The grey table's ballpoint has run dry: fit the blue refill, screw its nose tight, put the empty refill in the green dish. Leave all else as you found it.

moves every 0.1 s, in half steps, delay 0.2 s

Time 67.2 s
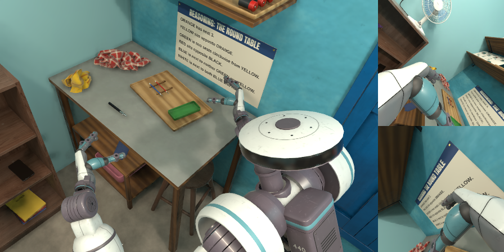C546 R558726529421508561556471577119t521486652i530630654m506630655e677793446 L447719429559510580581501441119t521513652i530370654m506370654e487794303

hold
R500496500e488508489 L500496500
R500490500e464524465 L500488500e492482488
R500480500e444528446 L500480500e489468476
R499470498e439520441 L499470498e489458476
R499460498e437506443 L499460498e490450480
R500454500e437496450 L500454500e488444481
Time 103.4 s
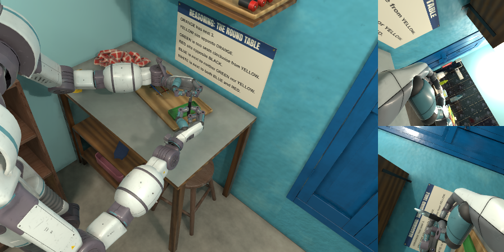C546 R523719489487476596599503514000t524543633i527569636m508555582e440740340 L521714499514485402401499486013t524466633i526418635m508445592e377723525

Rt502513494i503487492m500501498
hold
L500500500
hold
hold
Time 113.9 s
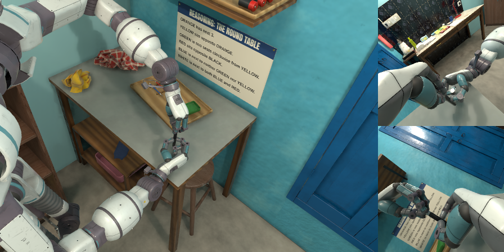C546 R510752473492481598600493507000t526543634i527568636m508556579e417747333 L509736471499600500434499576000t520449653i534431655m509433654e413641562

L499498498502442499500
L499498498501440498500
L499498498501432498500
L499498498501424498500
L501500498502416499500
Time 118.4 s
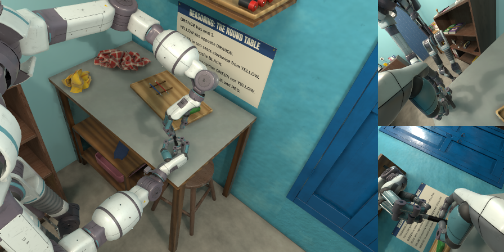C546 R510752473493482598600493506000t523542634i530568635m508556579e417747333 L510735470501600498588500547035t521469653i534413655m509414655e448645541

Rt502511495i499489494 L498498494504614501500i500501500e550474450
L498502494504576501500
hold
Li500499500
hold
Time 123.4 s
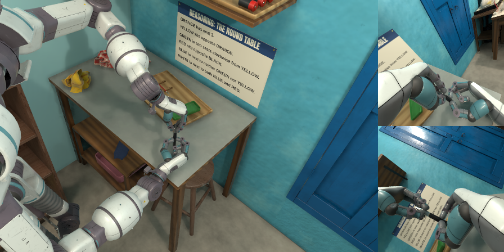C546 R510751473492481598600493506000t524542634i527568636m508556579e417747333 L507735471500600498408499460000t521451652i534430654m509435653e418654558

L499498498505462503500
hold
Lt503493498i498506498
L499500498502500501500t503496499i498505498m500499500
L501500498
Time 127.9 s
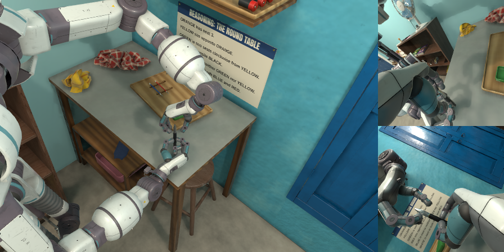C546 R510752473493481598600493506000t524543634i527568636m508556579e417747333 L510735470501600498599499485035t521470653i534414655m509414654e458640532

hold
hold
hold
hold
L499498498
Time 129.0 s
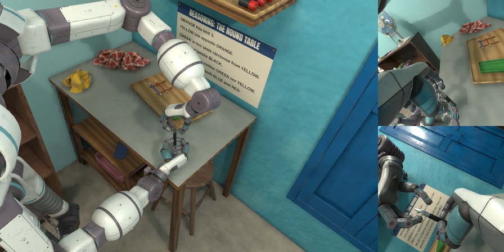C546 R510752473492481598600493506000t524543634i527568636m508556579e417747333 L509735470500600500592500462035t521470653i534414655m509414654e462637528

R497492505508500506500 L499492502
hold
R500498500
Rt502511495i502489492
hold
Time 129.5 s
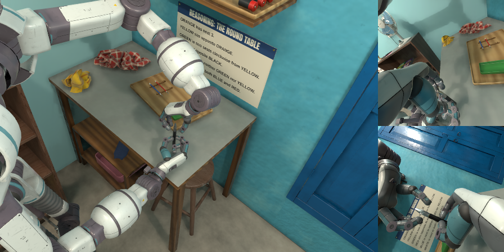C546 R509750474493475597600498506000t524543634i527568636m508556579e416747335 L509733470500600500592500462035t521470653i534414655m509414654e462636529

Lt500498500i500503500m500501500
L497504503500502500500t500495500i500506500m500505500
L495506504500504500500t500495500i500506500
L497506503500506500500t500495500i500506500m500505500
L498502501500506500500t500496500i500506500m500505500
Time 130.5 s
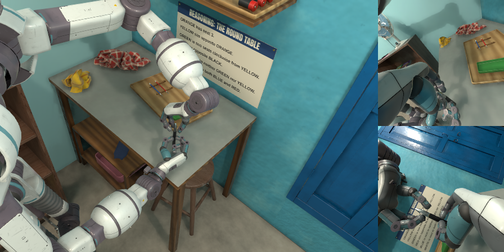C546 R509750473493475597600498506000t524543634i527568636m508556579e415747335 L508734470500600500590500456016t522461653i534426655m509423654e462637529

Lt500495500i499506499m500505500
Lt500495500i499502499m500505500
L500500500500496500500t500500499m500505500
L500500500500494500500t500498499i499503499m500500499
L500500500500494500500t501495498i499506498m500500499
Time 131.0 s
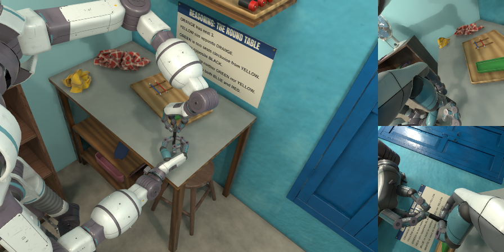C546 R509750473493475597600498506000t524543634i527568636m508556579e415747335 L508734471500600500589500455004t521456654i534433655m509431655e462636528

L500500500500494500500t501490498i499507498m500501499
L501500502500488500500t501489497i499507498m500503499e499496502
L501500502500450500500
L501500504500406500500i498507498e468518532
R501500502 L500500506498384501500t502492498i498506498
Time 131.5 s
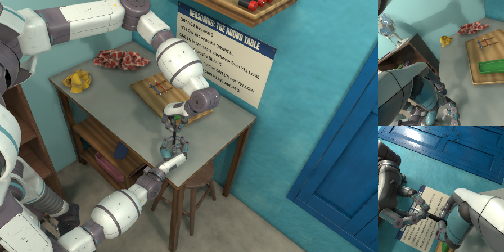C546 R509750473493475597600498506000t524543634i527569636m508556579e415747335 L508734471500600500592500461000t521454653i534433655m509433654e462637529

L500498508498380501500t503491498i498506498e437516561
L498500507498378501500e424510566
L499498504498378499500
L499496502498380499500e399502576
L495500504496382499500
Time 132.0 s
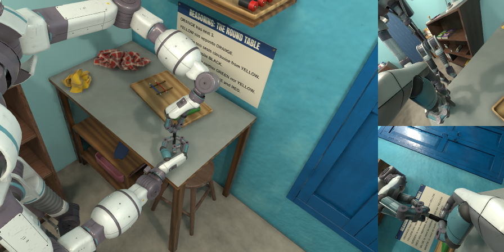C546 R509750474493475597600498506000t524543634i527569636m508556579e415747335 L509734471499600502584500555000t520453653i534434655m509433654e449641541

L497498503495388497500e398488564
L497494503497396497500
L496496501497410497500e424474539
L496502499497422497500
L498498499497432497500
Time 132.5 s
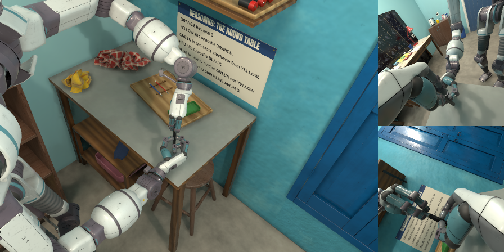C546 R509749474493475597600497506000t524543634i527569636m508556579e416747335 L508734472499600502496498600000t520453653i534434655m509433654e425638557

L498496499497440497500
L498498499499446498500
L497500497499450498500
L497498497499452498500
L496500499499452498500
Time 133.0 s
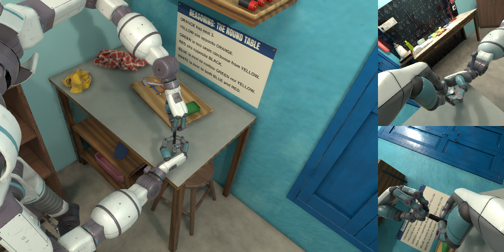C546 R509749474493475597600497506000t524543634i527569636m508556579e416747335 L508734472499600501439499580000t520453653i534434655m509433654e415633561

L498500499502448499500
L498498499502442499500
L499498498501436498500
L499498498501428498500
L499498496501422498500e527538486
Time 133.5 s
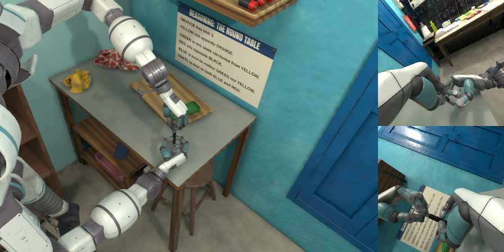C546 R509750474493475597600497506000t524543634i527569636m508556579e415747335 L507734472498600500410498543000t520452653i534434655m509433654e411638563

L499500496501410498500
L501500496502398499500e576544461
L502500493502390501500
L502498493504384501500e609554430
L500500494506414500500
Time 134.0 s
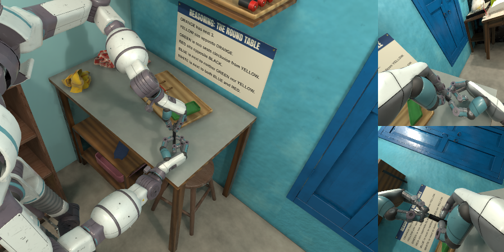C546 R509750474493475597600497506000t524543634i527568636m508556579e415747335 L507734471499600498405499469000t520452653i534434655m509433654e419649558

L501498496506462500500
hold
hold
L498500501501498502500i498507498m499504499
L501500498501496502500t502495498i499504498m500501499
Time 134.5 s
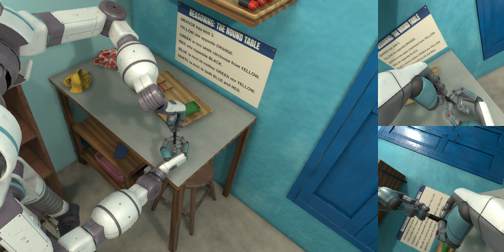C546 R509749473493475597600497506000t524543634i527568636m508556579e415747335 L507734470500600500438500421000t520452653i534434655m509433654e434657548

L501500498500494500500t502505500i501490501m500492500
Lt502515500i500484499m500488500
Lt501518501i500488499m500488500
L499500502500510500500t500513501i499486499m500486501
L501500502500550500500i499492500m500491501e462472532
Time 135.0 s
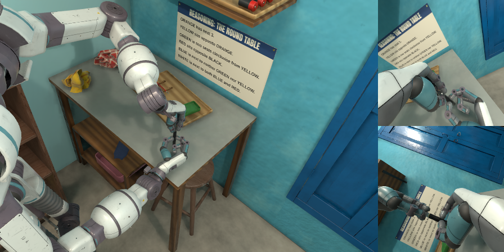C546 R509750473493475597600498506000t524543634i527569636m508556579e415747335 L507734470500600500441500420010t521457653i535426656m509427654e435658547

L499500502500594500500i499495500
L497498505500612500500m500499500e402444564
L495498506498612499500
L499496504497602497500e419452543
L501498504496590499500
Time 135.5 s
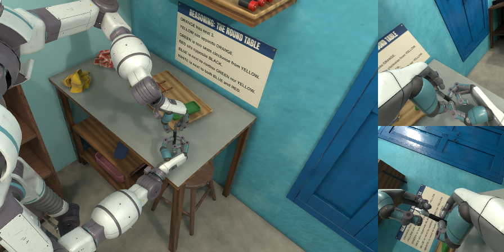C546 R509750473493475597600498506000t525543634i527569636m508556579e416747335 L507734470499600501412499453035t521470654i534414655m509414655e423650556

L503498503496582499500
L505496503496572499500e484458509
L502498501496564499500
L504498499496556501500
L504500501498552501500e527450492
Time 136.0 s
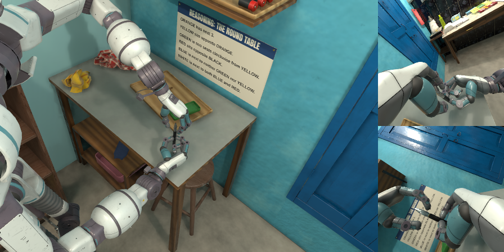C546 R509750473493475597600498506000t525543634i527569636m508556579e416747335 L507734471500600502409499541035t521470654i534414655m509414655e411639563

L504498501498548501500
L505496503498546501500
L502500501499546502500e513518494
L503500503501552502500
L501500502500558500500
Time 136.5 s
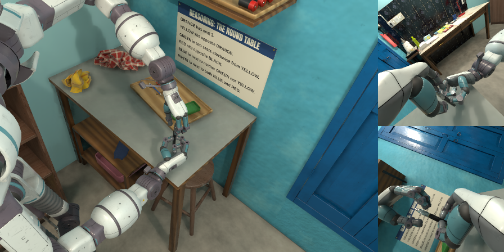C546 R509750473493475597600498506000t525543634i527569636m508556579e415747335 L508734472500600501438500578035t521470654i534414655m509414655e416630561

L504500499498562501500
L504502499499574502500
L504500499501586502500e569524465
L505500496501600502500
L505500496502610501500e601512439
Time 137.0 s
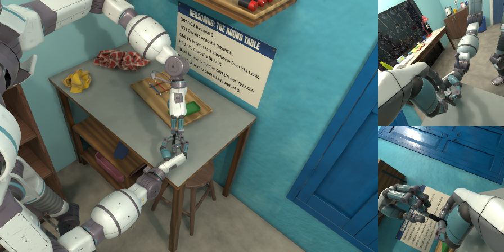C546 R509750474493475597600498506000t525543634i527569636m508556579e415747335 L508734472500600500488500599035t521470654i534414655m509414655e422638558

L503502495502618501500e606504429
L505500494502620501500
L502502493505620503500e596494424
L500502494504620501500e587484426
L501498496504620501500
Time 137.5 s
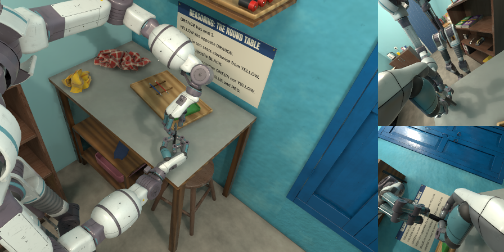C546 R509749474493475597600498506000t525543634i527569636m508556579e415747335 L509734471501600498577500564035t521470654i534414655m509414655e445641544

L501498496506620500500e558476443
L499500496506594500500
L499498498506548500500
L501498502504514499500
hold
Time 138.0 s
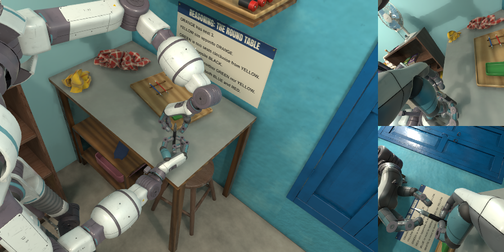C546 R509750473493475597600498506000t525543634i527569636m508556579e415747335 L509734470500600498595500467035t521470654i534414655m509414655e461637530

hold
L500500500500502500500t500495500i500503500m500504500
L498500501500504500500t500493500i500505500m500505500
L498500501500506500500m500505500
L498500501500506500500t500494500i500505500m500505500
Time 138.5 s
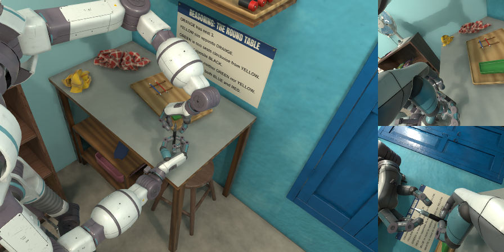C546 R509750474493475597600498506000t525543634i527569636m508556579e415747335 L509734470500600500592500461034t521469654i534415655m509415655e462637529

L500500500500506500500t500495500i500505500m500505500
L500500500502504499500t500495500i500505500m500505500
L500500500502504499500t500495500i500505500m500505500
L500500500500506500500t500495500i500505500m500505500
Lt500495500i500505500m500505500
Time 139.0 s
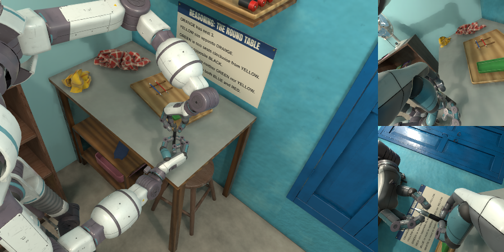C546 R509750474493475597600498506000t525543634i527569636m508556579e415747335 L509734471500600500590500457016t522460654i534423655m509423655e462636529

Lt500494500i500505500m500505500
L500500500500498500500t500497500i500505500m500505500
L500500500500496500500t500500499i500501500m500505500
L500500500500494500500t500497499i500502499m500501500
L500500500500494500500t500492498i499503499m500501499e502496499
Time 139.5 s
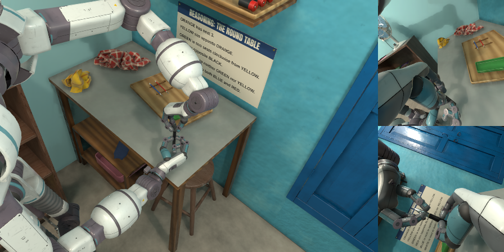C546 R509750474493475597600498506000t524543634i527569636m508556579e415747335 L509734470500600500589500455004t521454654i534429655m509431655e462636529

L500500500500494500500t501489497i499505498m500501498e502494499
L500500500500486500500t502488496i499506498m500503498
L501500502500448500500t502490497i499507498
L501500504500406500500e468520532
L500500506498386501500
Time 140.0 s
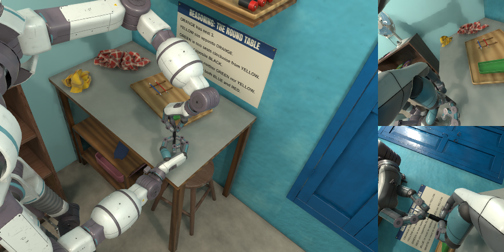C546 R509749473493475597600497506000t524542634i527569636m508556579e415747335 L509734470500600500592500461000t521451653i534429655m509434653e462636529

L500498508498380501500t503491498e436516559
L498500507498378501500e424512566
L499498504498380499500
L497498505496380499500e399502576
L495498506496380499500
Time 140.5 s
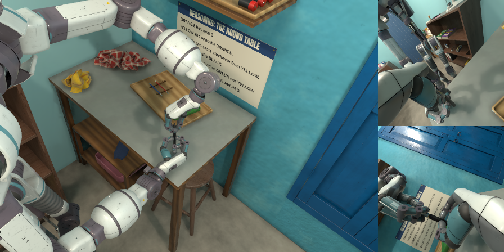C546 R509749474493475597600497506000t524543634i527569636m508556579e416747335 L509734471500600502584499555000t520451653i534430655m509435653e449640541

L495496504497388497500t505492497i498507497e398486564
L494498502497398497500
L498496499495410497500e424478539
L498496499495424497500
L498498499497434497500
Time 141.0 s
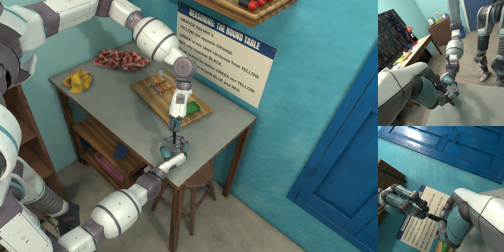C546 R509750474493475597600497506000t524543634i527569636m508556579e416747335 L508734472499600502496498600000t520450653i534430655m509435653e425639557

L498500499499440498500e470472513
L497498497499446498500
L497496497499450498500e476494509
L497500497499452498500
L498500499499452498500
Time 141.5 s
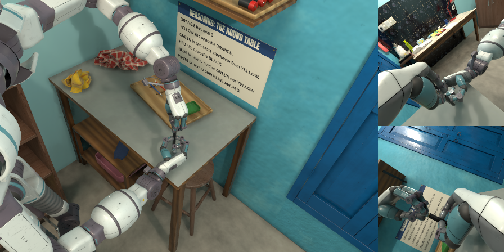C546 R509749474493475597600497506000t524543634i527569636m508556579e416747335 L508734472499600501440499580000t520450653i534429655m509435653e416632561

L498496499501448498500
L498498499501444498500
L499498498501438498500
L499498498501430498500t505492498i498508497e509538495
L501498496501422498500
